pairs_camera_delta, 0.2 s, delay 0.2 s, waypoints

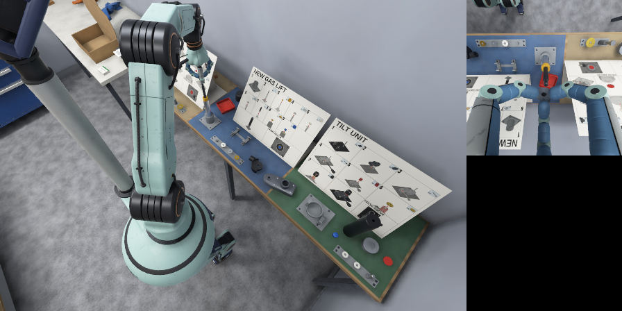R -136 -335 927, 4 50 87, -22 -84 49, 17, tips 0 -18 132, 14 8 132, -14 7 132. Base. Camera 936, -4 -49 -87

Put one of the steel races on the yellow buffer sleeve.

position x=-2 y=+10 z=+23 rotation rx=+0.3 ry=+0.0 rz=+0.0 grip=-14 thumb thumb_x=+0 thumb_y=+2 thumb_z=-1 index index_x=-5 index_y=-3 index_z=-3 middle middle_x=+4 middle_y=-2 middle_z=-3 | base forward=+0 left=+0 turn_left=+0.0
